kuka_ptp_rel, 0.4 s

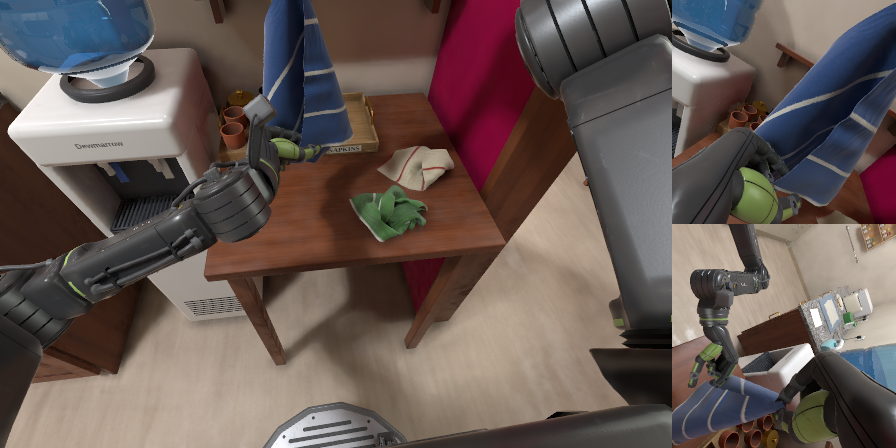R joints 107 8 -50 46 94 -101 -66, 559 -29 429, 37 0 -93, -27 95 -11, 0, tips 11 42 122, 18 51 124, 6 45 63, -10 43 56, -22 42 51. L joints 57 26 -66 120 4 -78 137, 530 -21 202, 51 -74 -43, -82 -57 0, 12, tips 15 -28 125, 15 -66 125, 6 -44 75, -10 -40 67, -21 -39 60. Torso joints 373. Base. Head -8 52. Camera 98 -10 535, 61 -9 -79, -14 -99 0

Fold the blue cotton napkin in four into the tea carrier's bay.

L: PTP_REL {A1 -0.14, A2 -0.54, A3 -0.16, A4 -0.68, A5 -0.41, A6 0.24, A7 0.01}
L: GRIP(11.6)
